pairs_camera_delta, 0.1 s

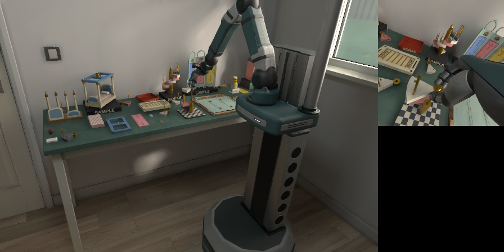R 16 -242 1602, -32 88 36, -25 -44 86, 17, tips 16 28 124, 22 60 125, 3 61 125. Base. Camera 1479, 3 -89 -45

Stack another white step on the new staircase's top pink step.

position x=+0 y=+10 z=+5 rotation rx=+0.1 ry=+0.2 rz=+0.0 grip=-15 thumb thumb_x=+0 thumb_y=+15 thumb_z=-4 index index_x=-1 index_y=-8 index_z=-3 middle middle_x=+1 middle_y=-7 middle_z=-3 | base forward=+0 left=+0 turn_left=+0.0
